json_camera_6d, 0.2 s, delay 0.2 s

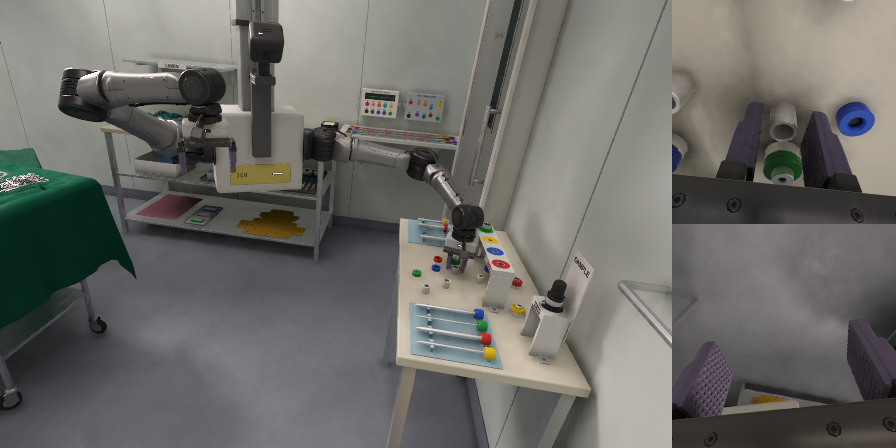R -291 -132 879, -7 90 43, -94 8 -32, 94. L 391 136 1253, -7 90 43, -91 -24 34, 34. Base. Camera 1464, 7 -90 -43
{"right": {"position": [-0.291, -0.132, 0.879], "rotation": [0.327, 0.428, -0.843, -0.942, 0.081, -0.325], "gripper": 0.094}, "left": {"position": [0.391, 0.136, 1.253], "rotation": [-0.407, 0.366, -0.837, -0.911, -0.236, 0.339], "gripper": 0.034}, "base": [0.000, 0.000, 0.000]}

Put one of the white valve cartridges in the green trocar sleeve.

{"right": {"position": [-0.291, -0.132, 0.879], "rotation": [0.327, 0.428, -0.843, -0.942, 0.081, -0.325], "gripper": 0.094}, "left": {"position": [0.391, 0.135, 1.253], "rotation": [-0.407, 0.369, -0.836, -0.911, -0.229, 0.343], "gripper": 0.000}, "base": [0.000, 0.000, 0.000]}
